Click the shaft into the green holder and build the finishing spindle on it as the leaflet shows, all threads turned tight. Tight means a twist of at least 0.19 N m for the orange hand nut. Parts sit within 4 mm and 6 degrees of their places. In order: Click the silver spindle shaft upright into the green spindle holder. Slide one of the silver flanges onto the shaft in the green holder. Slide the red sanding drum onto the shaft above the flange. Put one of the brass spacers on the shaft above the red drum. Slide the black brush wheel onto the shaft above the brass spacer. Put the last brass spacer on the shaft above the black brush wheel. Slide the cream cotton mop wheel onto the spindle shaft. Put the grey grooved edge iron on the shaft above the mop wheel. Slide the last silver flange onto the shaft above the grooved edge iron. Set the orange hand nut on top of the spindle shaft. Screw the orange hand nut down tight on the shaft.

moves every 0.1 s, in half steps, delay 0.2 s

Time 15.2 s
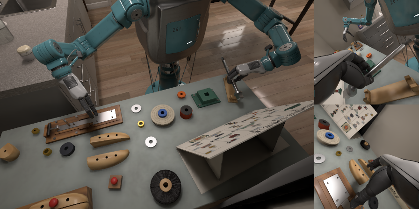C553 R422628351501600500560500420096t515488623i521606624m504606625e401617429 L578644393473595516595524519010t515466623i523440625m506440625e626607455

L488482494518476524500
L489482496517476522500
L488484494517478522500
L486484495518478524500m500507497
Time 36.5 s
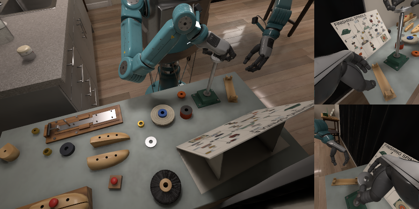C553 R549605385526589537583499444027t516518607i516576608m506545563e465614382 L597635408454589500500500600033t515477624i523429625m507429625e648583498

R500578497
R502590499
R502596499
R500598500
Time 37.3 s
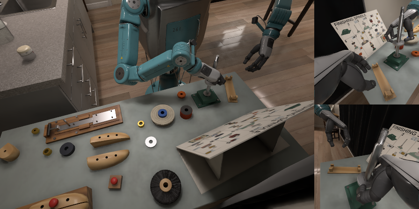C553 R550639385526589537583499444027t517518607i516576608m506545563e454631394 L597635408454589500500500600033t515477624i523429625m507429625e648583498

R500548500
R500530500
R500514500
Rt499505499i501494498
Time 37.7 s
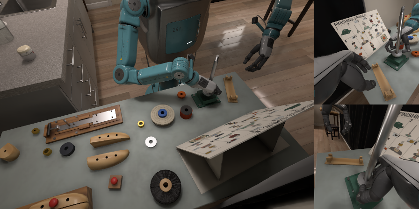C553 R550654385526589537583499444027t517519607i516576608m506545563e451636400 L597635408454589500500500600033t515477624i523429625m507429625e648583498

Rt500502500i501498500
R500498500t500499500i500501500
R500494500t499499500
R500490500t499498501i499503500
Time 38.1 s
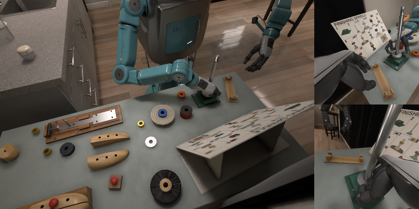C553 R550655385526589537583499444027t517518607i516576608m506545563e451637401 L597635408454589500500500600033t515477624i523429625m507429625e648583498

Rt499494505i499506505m500499504
Rt499493507i499506507m500498507
Rm500498508
Rm500500506
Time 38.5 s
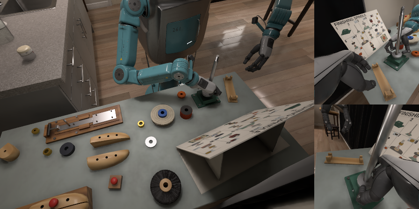C553 R550654385526589537583499444031t516516609i516579609m506545564e451636400 L597635408454589500500500600033t515477624i523429625m507429625e648583498

Rm500501504
Rt501498503i500503504
Rt501492507i499510508
Rt501484509i500517509m500500501
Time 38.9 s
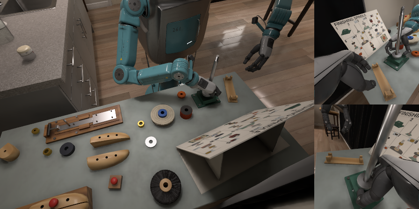C553 R550654385526589537583499444038t515510614i515583615m506543572e451636400 L597635408454589500500500600033t515477624i523429625m507429625e648583498

Rt496482506i501517505m500500501
Rt499487502i501510501
Rt501493499i501504499
Rt502497500
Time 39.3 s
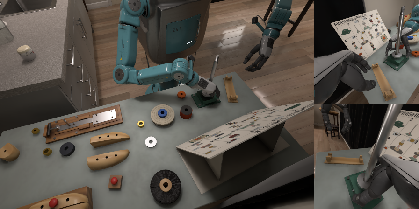C553 R550654385526589537583499444063t515495624i515602624m506544574e451636400 L597635408454589500500500600033t515477624i523429625m507429625e648583498

hold
hold
R495494491t500506501i500499500
R487486480t500512501i500493500
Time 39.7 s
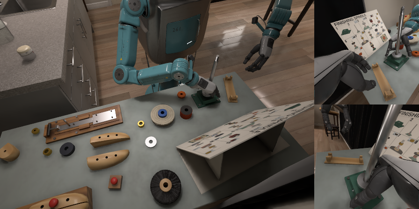C553 R550654385526589537583499444070t516488623i516602625m506544574e451636400 L597635408454589500500500600033t515477624i523429625m507429625e648583498

R471476462500502500500t499516501i499490500
R457472450500504500500t499513500
R436476443500510500500t500505500i500493499
R422484444501516502500t500504500i500496500
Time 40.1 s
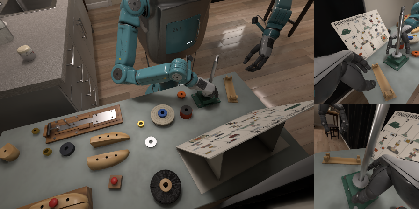C553 R546651381526589537582499443054t516499624i515594626m506544574e449634398 L597635408454589500500500600033t515477624i523429625m507429625e648583498

R413492449501520502500t500504500i500499500
R412498451502522499500t500508500i500496500m500500499
R417500455500522500500t500502500i500497500m500500501
R428500462500520500500t500498500i500499500
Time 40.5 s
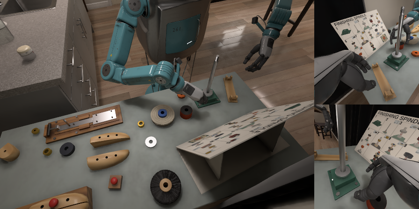C553 R531647369529589534576500435044t515507624i515588625m506544574e437629398 L597635408454589500500500600033t515477624i523429625m507429625e648583498

R449500473501514502500m500500501
R468500484501508502500
R485500491
R496500498
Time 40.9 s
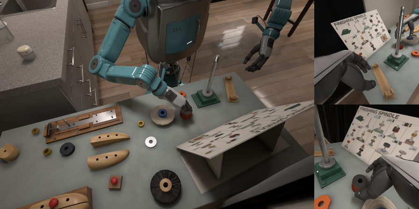C553 R516647361534589530566500425042t515508624i515586625m506544575e425625403 L597635408454589500500500600033t515477624i523429625m507429625e648583498

hold
hold
R508508501
R516516501
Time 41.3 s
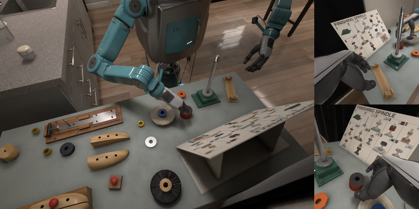C553 R514647360534589530565500424043t515507624i515586625m506544575e424624403 L597635408454589500500500600033t515477624i523429625m507429625e648583498

R526526501
R528534501
R524536505
R514534505t500503500i500497500
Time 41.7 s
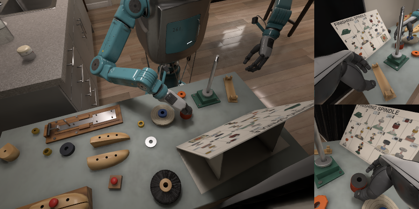C553 R518652360534589530565501424043t515507624i515586625m506544575e427627403 L597635408454589500500500600033t515477624i523429625m507429625e648583498

R508528504t500505500i500495500
R505522504t500505500i500495500
R502514503t500504500i500495500
Rt500503500i500495500
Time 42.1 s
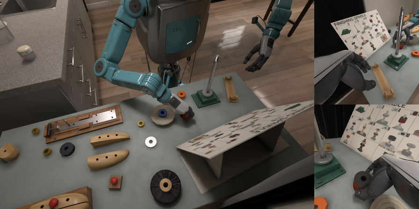C553 R521658361534589530565501424038t515510624i515583625m506544575e430630404 L597635408454589500500500600033t515477624i523429625m507429625e648583498

Rt500503500i500499500
Rt500504500i500501500
Rt500499500i500499500
Rt501504500i501493500m500500499
Rt501509499i501488499m500500497
Rt501513498i501486498
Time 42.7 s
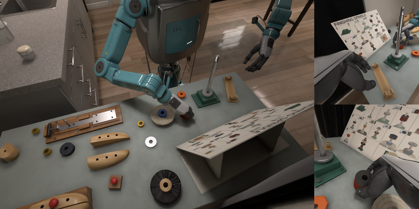C553 R521659361534589530565500424033t515514624i515581625m506544575e430631405 L597635408454589500500500600033t515477624i523429625m507429625e648583498

R500498500m500500497
R500486500t501514498i501486498m500500497
R501470502499500498500m500500497
R506444505m500500497
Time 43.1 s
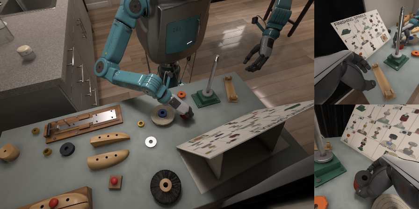C553 R521659361534589530565501424030t515515624i515577625m506544572e430631405 L597635408454589500500500600033t515477624i523429625m507429625e648583498

R510420510m500500497
R514402512
R517396515t500514498m500500497
R519394518
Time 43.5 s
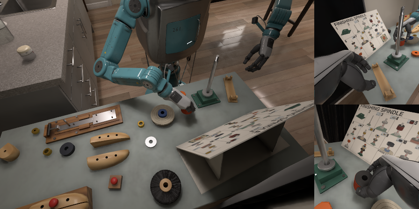C553 R523648362535589529565500424030t515515624i515577625m506544568e430628402 L597635408454589500500500600033t515477624i523429625m507429625e648583498

R522394519m500500497
R523394520
R523396520
R527398525m500501499
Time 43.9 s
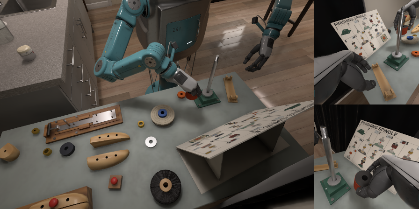C553 R526626366535589529565500424030t515515624i515577625m506544565e436621393 L597635408454589500500500600033t515477624i523429625m507429625e648583498

R535400529
R542408536
R550418542
R558440549
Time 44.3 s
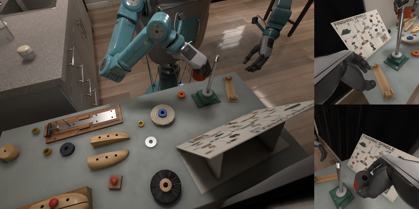C553 R532604371535589529565500424030t515515624i515577625m506545563e447612383 L597635408454589500500500600033t515477624i523429625m507429625e648583498

R560464552
R547486542e538472491
R531498527499500498500e516478495
R514500512
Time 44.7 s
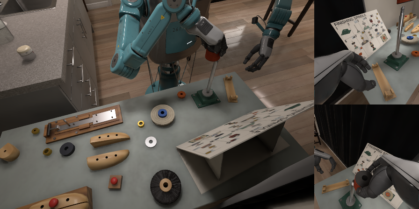C553 R544591381534589530565500424030t515515624i515577625m506545563e463603378 L597635408454589500500500600033t515477624i523429625m507429625e648583498

hold
hold
hold
R502508499
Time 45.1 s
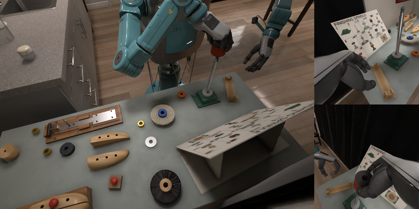C553 R548591384535589529565499424030t515515624i515577625m506545563e465600377 L597635408454589500500500600033t515477624i523429625m507429625e648583498

R505516496
R503526498499500498500
R502532499
R500536500
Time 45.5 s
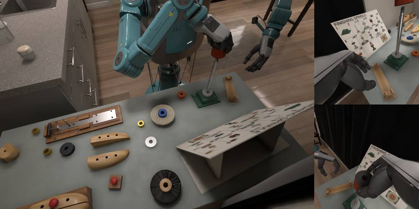C553 R549593384535589529565499424030t515515624i515577625m506545563e464601377 L597635408454589500500500600033t515477624i523429625m507429625e648583498

R500538500
R500546500
R499556498
R499572498
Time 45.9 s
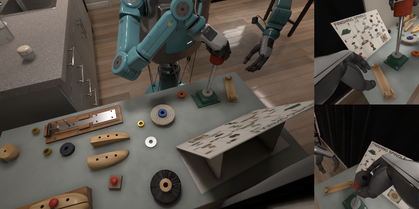C553 R549601384536589529565498424031t515515624i515577625m506545563e462606379 L597635408454589500500500600033t515477624i523429625m507429625e648583498

R500584500
R500592500
R500592500
R500592500
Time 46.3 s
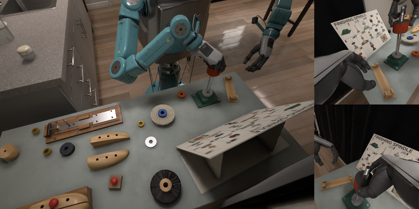C553 R549617384536589529565498424031t515515624i515577625m506545563e456615383 L597635408454589500500500600033t515477624i523429625m507429625e648583498

R500590500
R498580501
R498566501
R500546500
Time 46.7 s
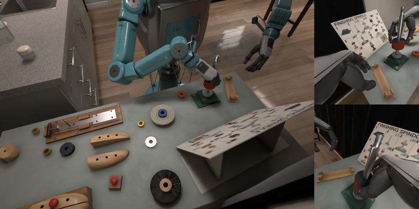C553 R549637384536589529565498424031t515515624i515577625m506545563e450625390 L597635408454589500500500600033t515477624i523429625m507429625e648583498

R500530500t501510499i501489499
R500516500t500503500i500496500
R500506500t500499500i500501500
Rt500499500i500501500
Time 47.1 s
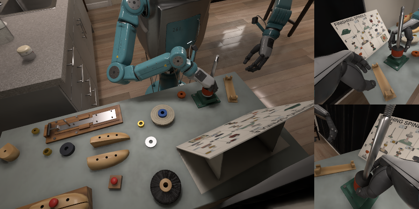C553 R549646384536589529565498424032t515515624i515578626m506545563e447629395 L597635408454589500500500600033t515477624i523429625m507429625e648583498

Rt500498500i500502500
Rt500498500i500502500
Rt500495500i500506500m500500502
Rt500495500m500499506
Rm500498507
R499498498m500499507
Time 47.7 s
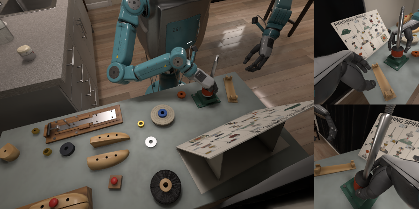C553 R549646384536589529565498424039t515510624i515583626m506545564e447630395 L597635408454589500500500600033t515477624i523429625m507429625e648583498

R491494492m500500505
R479486483t500504500i500499500m500500504
R458476469500498500500t500507500i500493500m500500503
R437474455500496500500t500501500i500499500
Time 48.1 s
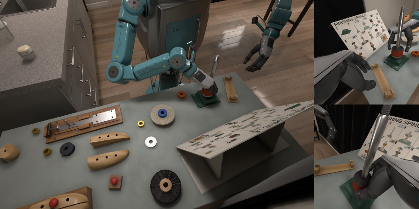C553 R548645383536589529565498424042t515507624i515585626m506543572e446629395 L597635408454589500500500600033t515477624i523429625m507429625e648583498

R418486449501490502500t501504500i501497500m500501500
R408500452501484502500t500501500i500498500e415448510
R402510454500482500500t500504500i500496500
R400516456500482500500t500504500i500495500
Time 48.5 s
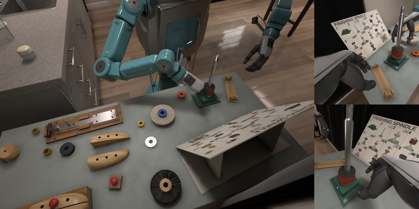C553 R533641374534589531569499428036t515512624i515582626m506544574e435622394 L597635408454589500500500600033t515477624i523429625m507429625e648583498

R402518454501480502500t500504500
R403518456501480502500i500496499
R402518457500480500500t501508499i501491498m500499498
R402518457500480500500t501500500i500499500m500500501
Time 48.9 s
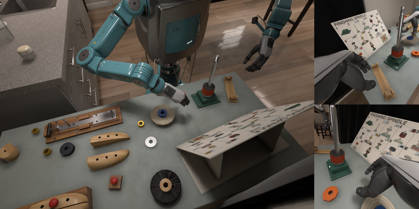C553 R512645364529589535579499438029t515516624i515577626m506544574e419612398 L597635408454589500500500600033t515477624i523429625m507429625e648583498

R402518457501480502500t500499500m500500501
R402518457500480503500t499498501
R402518457500480503500i500502500
R404518457501480502500
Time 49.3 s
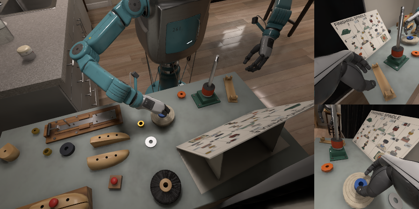C553 R491648355523589539586499450026t515518624i515575625m506544574e413608402 L597635408454589500500500600033t515477624i523429625m507429625e648583498

R411516460500480500500
R419514464498482501500
R442512474500486503500
R465508484
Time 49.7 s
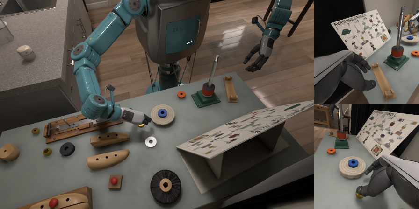C553 R471652346518589542593499462027t515518625i515576625m506544574e415608400 L597635408454589500500500600033t515477624i523429625m507429625e648583498

R484504492500496503500
hold
R500500500
hold
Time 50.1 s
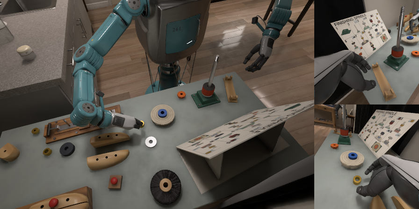C553 R463653343515589543594500467027t515518625i515576625m506544574e418608397 L597635408454589500500500600033t515477624i523429625m507429625e648583498

R501502502
R505506504
R512512506
R520522513
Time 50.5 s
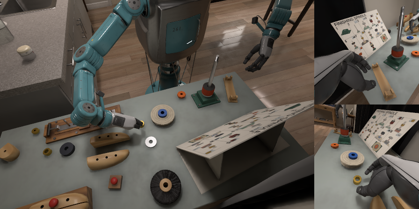C553 R464653344515589543594500467027t515518625i515576625m506544574e418608397 L597635408454589500500500600033t515477624i523429625m507429625e648583498

R525532516
R521534514
R513532510t501504500i500497500
R506526508t501507500i500495500
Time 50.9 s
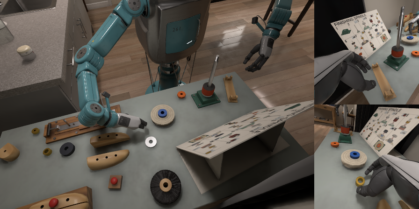C553 R468659346515589543594500467027t515518625i515576625m506544574e418610398 L597635408454589500500500600033t515477624i523429625m507429625e648583498

R502520506t500506500
R501510502t500506499i500495500
Rt500505500i500495500
Rt500505500i500495500
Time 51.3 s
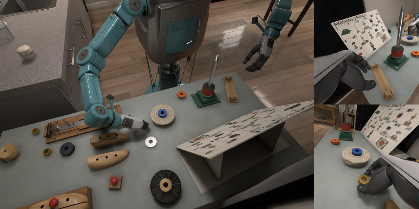C553 R469664348515589543594500467019t516524625i515572625m506544574e418613399 L597635408454589500500500600033t515477624i523429625m507429625e648583498

Rt499504500i499495500
Rt499503499i500497499
Rt500507498i501494498m500500498
Rt500511497i502490497m500500497
